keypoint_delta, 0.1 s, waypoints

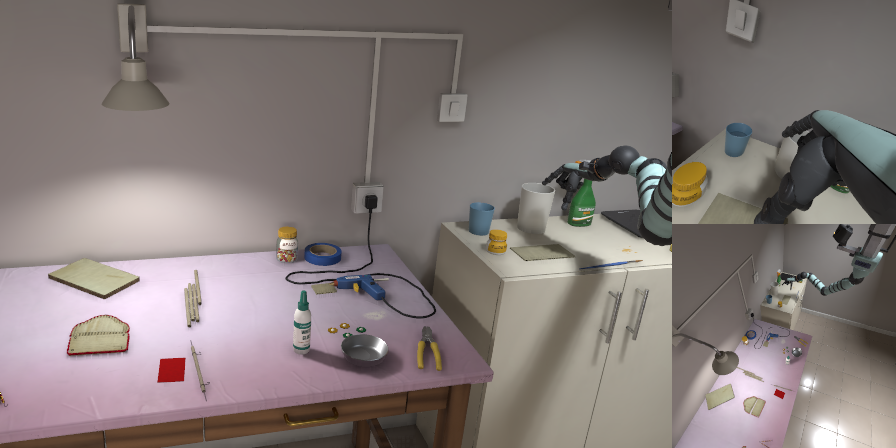R 677 614 1813, -36 91 20, -17 -27 95, 72, tips 15 -12 123, 26 105 125, 5 44 74, -11 40 66, -27 38 59. Base. Camera 860, 2 38 92, 100 -6 0

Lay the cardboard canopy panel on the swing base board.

R500520500499499504501501496t500500500i500499500m500499501r500500500l500500501 B500500500
